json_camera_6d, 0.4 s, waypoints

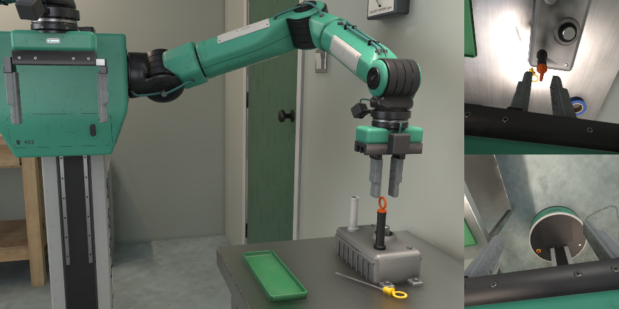R -256 -59 664, -1 98 18, -97 4 -23, 110. L 287 68 837, -1 98 19, 98 -3 19, 26. Camera 392, 0 -98 -18
{"right": {"position": [-0.256, -0.059, 0.664], "rotation": [0.231, 0.173, -0.957, -0.973, 0.036, -0.228], "gripper": 0.110}, "left": {"position": [0.287, 0.068, 0.837], "rotation": [-0.193, -0.188, 0.963, 0.981, -0.026, 0.192], "gripper": 0.026}}

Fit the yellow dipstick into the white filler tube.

{"right": {"position": [-0.256, -0.059, 0.664], "rotation": [0.231, 0.172, -0.958, -0.973, 0.037, -0.228], "gripper": 0.110}, "left": {"position": [0.287, 0.026, 0.815], "rotation": [0.275, -0.158, 0.948, 0.961, 0.088, -0.264], "gripper": 0.029}}
